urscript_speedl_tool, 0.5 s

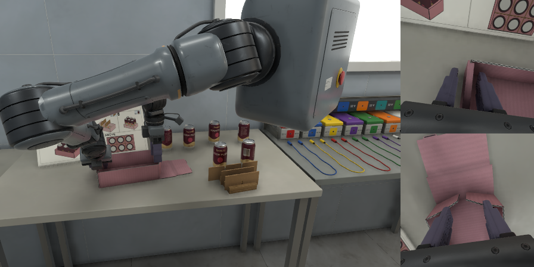R -154 443 910, 0 100 -1, 31 0 -95, 53. L -360 475 892, -22 72 66, 95 0 31, 32. Base. Camera 511, 1 36 93, 100 -2 0

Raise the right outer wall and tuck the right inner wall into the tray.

speedl(in_tool([0.000, 0.000, 0.000, 0.00, 0.00, 0.00]), a=5) # right
rq_move(110) # right
speedl(in_tool([0.001, -0.007, 0.000, 0.21, 0.00, 0.23]), a=5) # left
rq_move(167) # left
set_base([0.000, 0.000, 0.000])
